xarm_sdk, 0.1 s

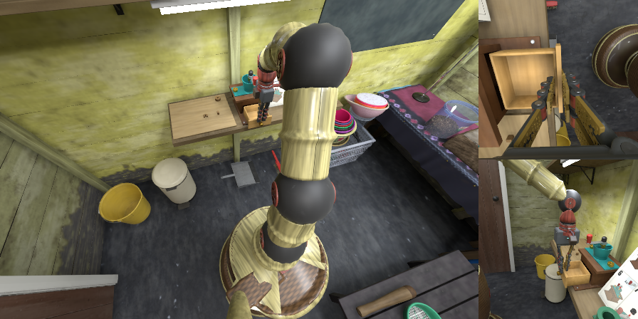R 514 -307 854, 1 0 -100, -95 30 0, 12. Base. Camera 33 149 1485, 44 -30 -84, -56 -83 0
arm.set_servo_cartesian([514.1, -307.0, 853.6, -179.8, 0.3, -107.7])
arm.set_gripper_position(80)
base.move(0.0, 0.0, 0.0)

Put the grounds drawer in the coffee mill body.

arm.set_servo_cartesian([513.9, -305.9, 848.8, -179.7, 0.3, -107.7])
arm.set_gripper_position(1)
base.move(0.2, -0.1, 0.0)
